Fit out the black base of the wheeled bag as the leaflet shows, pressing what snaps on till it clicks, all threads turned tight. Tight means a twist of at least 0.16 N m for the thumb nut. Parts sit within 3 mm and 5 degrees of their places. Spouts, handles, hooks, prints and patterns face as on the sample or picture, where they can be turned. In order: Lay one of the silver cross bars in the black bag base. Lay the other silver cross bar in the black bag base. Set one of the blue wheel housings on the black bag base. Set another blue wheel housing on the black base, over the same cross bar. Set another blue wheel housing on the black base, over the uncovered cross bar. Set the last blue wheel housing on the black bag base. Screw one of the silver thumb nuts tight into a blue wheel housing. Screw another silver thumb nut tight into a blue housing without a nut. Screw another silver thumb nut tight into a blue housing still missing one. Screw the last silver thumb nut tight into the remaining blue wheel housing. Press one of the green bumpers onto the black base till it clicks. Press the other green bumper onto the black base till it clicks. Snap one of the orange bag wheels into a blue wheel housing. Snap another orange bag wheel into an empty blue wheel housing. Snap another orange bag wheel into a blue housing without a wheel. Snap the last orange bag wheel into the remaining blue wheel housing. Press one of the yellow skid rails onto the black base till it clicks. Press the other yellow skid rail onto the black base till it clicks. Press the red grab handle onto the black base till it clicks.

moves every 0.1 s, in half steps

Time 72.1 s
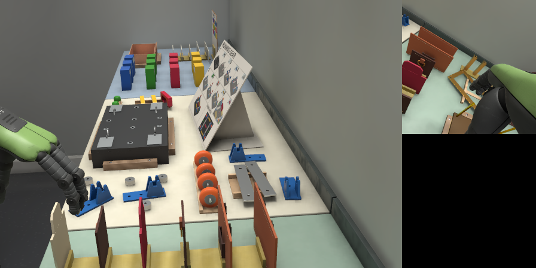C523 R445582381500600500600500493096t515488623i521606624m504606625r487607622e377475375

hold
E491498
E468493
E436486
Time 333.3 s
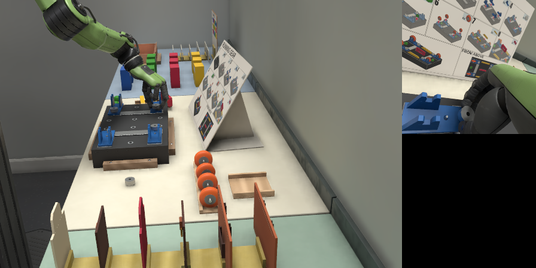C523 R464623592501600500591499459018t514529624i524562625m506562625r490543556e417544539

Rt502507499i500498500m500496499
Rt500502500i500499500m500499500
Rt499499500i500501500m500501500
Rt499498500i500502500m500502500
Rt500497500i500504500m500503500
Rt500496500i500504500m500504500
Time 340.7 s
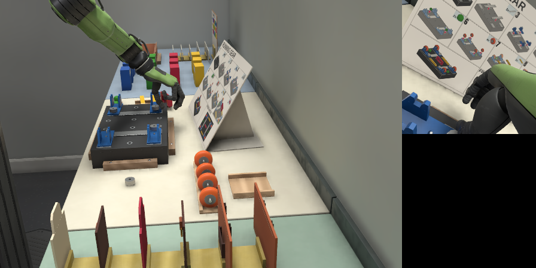C523 R474623590502600500600498504029t516528623i524572625m506572625r490540566e424534533

R477500486500496503500t495494501
R473500499499496504500t497493501
R472502509499496504500t499492501
R476502519500496503500t501492501
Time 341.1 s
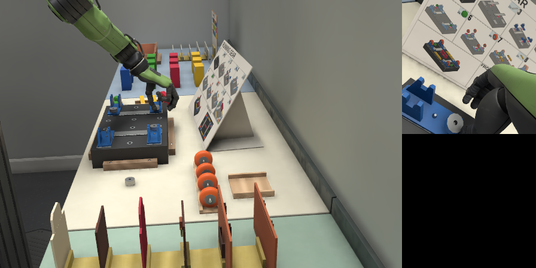C523 R468624589500600499600500507034t510523624i524572625m506572625r490540566e423532531

R482500527501496501500t503494501
R494498533500496500500t505496501
R505500532501496499500t506500501
R515500528501496499500t507503500
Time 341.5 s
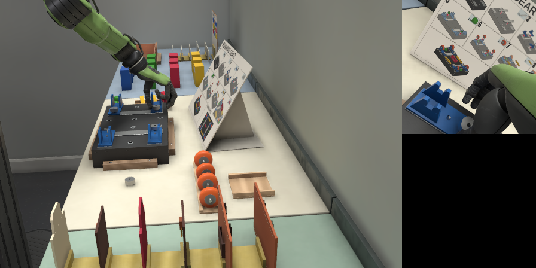C523 R468624595500600500600500510042t514515625i524572625m506572625r490540566e421536533

R523500519500496497500t505506500
R528498508500496497500t503507499
R528498494501496496500t500506499
R524498484500494497500t498505499
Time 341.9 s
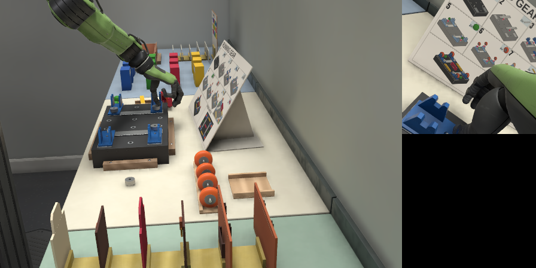C523 R473624597502600500599498513036t519521624i524572625m506572625r490540566e423536535

R516500477t496504500
R505500474500496500500
R496500472t495499500
R495500482501496501500t495496500
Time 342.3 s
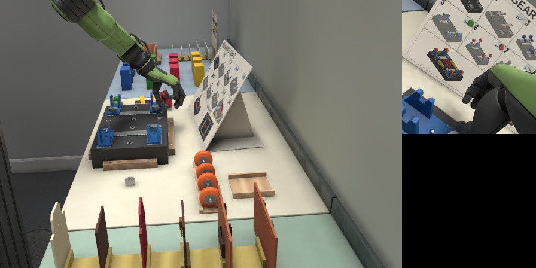C523 R474624592502600500599498515030t517527624i524572625m506572625r490540566e425532533

R497500492500498500500t495494501
Rt497494501
Rt498494501
Rt500495500
